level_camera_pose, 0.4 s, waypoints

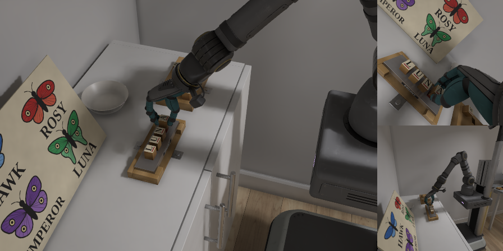R -61 672 710, 1 100 -3, -96 2 27, 15, tips 12 25 104, 18 53 105, 3 53 106. Base. Camera 728, -1 70 72, 100 1 0
R485668428501600497404502527015t500500500i500500500m500500500 B500500500

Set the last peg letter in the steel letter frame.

R485670427501600497404502528000t501516495i500489496m500494497
